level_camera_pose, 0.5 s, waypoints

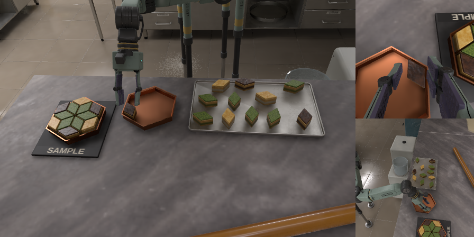R -202 610 680, -8 81 -58, -99 0 14, 43. Camera 1541, -5 72 69, 100 7 0
R449653420492581442401500514043

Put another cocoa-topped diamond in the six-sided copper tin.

R473646417493581442401499512047
